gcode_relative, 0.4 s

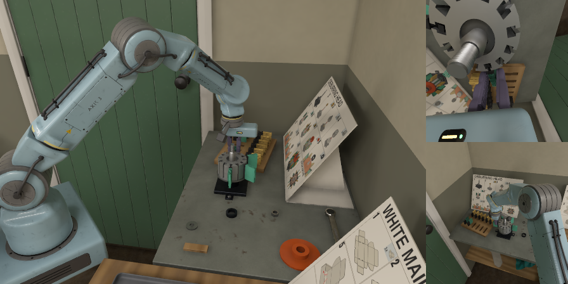R 630 -66 105, 1 0 -100, -70 72 -1, 15. Camera 63 -749 606, 52 71 -47, 81 -59 -1

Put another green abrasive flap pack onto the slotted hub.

G91 G1 X19.9 Y18.3 Z27.3 A1.1 B-1.4 C-11.7 S14.8
